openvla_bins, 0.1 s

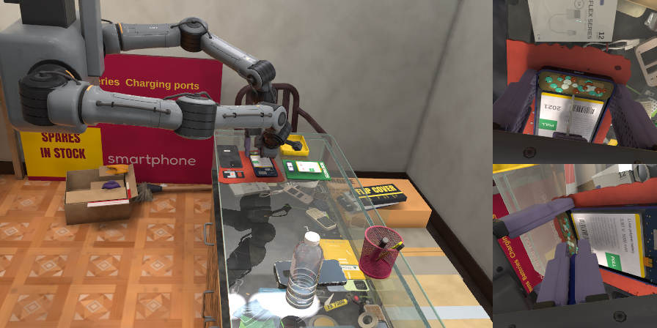R 55 -46 1528, -19 25 95, -2 97 -26, 9. L 44 -41 1575, -7 91 41, 98 -1 21, 75. Base. Camera 1723, 9 -86 -50

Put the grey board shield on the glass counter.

128 129 126 128 128 128 0 128 128 128 128 128 128 191 128 128 128
